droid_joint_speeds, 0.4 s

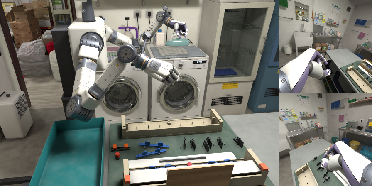R joints -15 53 58 126 54 -79 65, 438 -536 347, 66 26 -70, 53 -82 19, 5, tips 15 32 125, 15 61 126, 6 44 74, -10 40 66, -21 39 59. L joints 55 21 -22 99 61 -74 49, 622 43 374, 0 -78 -62, -98 12 -15, 8, tips 15 -30 125, 15 -63 126, 6 -43 74, -10 -41 66, -21 -39 60. Torso joints 780. Camera 215 -1324 717, 8 88 -47, 100 -10 -1

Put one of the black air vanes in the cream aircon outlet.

[-0.01, 0.32, -0.59, -0.43, -0.13, 0.58, -0.45, 0.94, 0.000, 0.000, 0.000, 0.000, 0.000, 0.000, 0.000, 0.000, 0.000, 0.000, 0.000, 0.000, 0.000, 0.000, 0.000, 0.00, 0.00, 0.00, 0.00, 0.00, 0.00, 0.00, 0.92, 0.000, 0.000, 0.000, 0.000, 0.000, 0.000, 0.000, 0.000, 0.000, 0.000, 0.000, 0.000, 0.000, 0.000, 0.000, 0.000]
